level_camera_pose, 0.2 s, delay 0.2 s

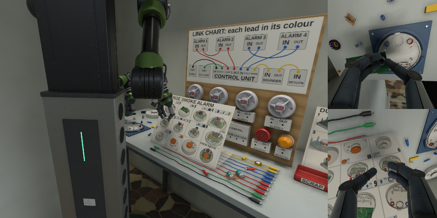R 18 310 937, 7 95 32, -69 -18 70, 23, tips 0 -21 145, 12 20 146, -12 20 146. L -230 371 1201, -10 99 11, 55 15 -82, 6, tips 0 12 144, 12 -11 146, -12 -11 146. Base. Camera 474, 0 27 96, 100 -1 0
R504577484507595532431482570023t500500500i500500500m500500500 L442593550490599511555515418006t500500500i500500500m500500500 B500500500

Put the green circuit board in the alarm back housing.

R504577484507595532431482570024t500500501 L455603536494600507549509414000t500490496i500507497m500510496
